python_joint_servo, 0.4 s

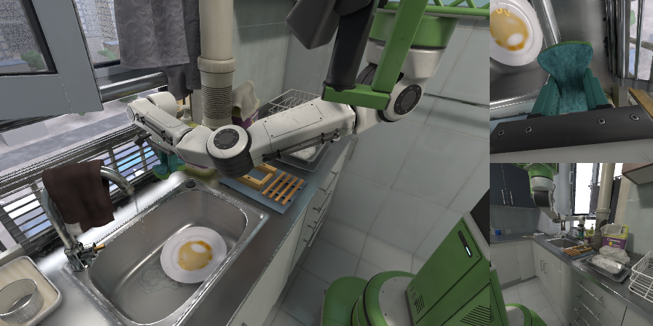R joints -38 68 75 65 -63 -93 85, 921 29 264, 2 1 -100, 95 -31 1, 36. Torso joints 468. Base. Camera 463 623 780, 24 -79 -57, -94 -32 6
arm.servo_j([-0.661, 1.185, 1.311, 1.129, -1.093, -1.615, 1.482])
arm.gripper.move(0.036)
torso.move(0.468)
base.move(0.000, 0.000, 0.000)

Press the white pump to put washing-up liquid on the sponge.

arm.servo_j([-0.763, 1.311, 1.322, 1.351, -1.107, -1.707, 1.745])
arm.gripper.move(0.034)
